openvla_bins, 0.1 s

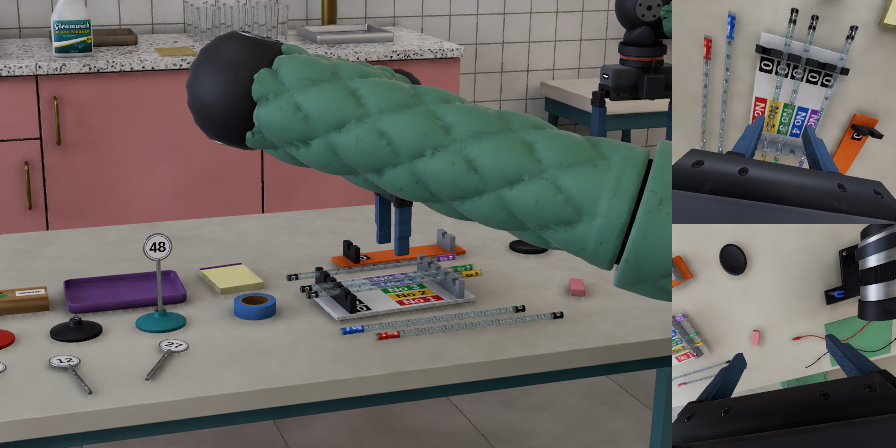R 452 -119 1691, 0 96 28, 97 -7 22, 110. L 82 25 1631, 1 96 29, -37 -26 89, 52. Camera 574, 0 -96 -28

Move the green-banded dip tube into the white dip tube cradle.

128 128 128 128 128 128 255 132 118 115 128 128 128 214
